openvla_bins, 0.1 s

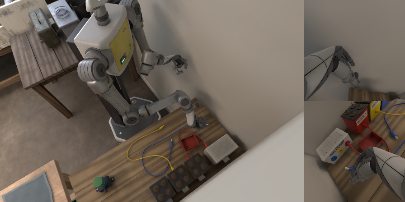R 333 146 1169, 85 23 47, -29 95 7, 0, tips 18 39 122, 20 62 123, 7 48 68, -11 46 60. L 195 -187 1105, 69 70 19, -62 70 -34, 13, tips 16 -30 122, 18 -71 123, 7 -47 80, -11 -43 71. Base. Camera 2023, -9 -50 -86

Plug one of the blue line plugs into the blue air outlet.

141 133 128 144 127 143 0 128 128 128 128 128 128 128 128 128 128 128 128 128 128 128 128 128 128 31 128 128 128 128 128 128 128 128 128 128 128 128 128 128 128
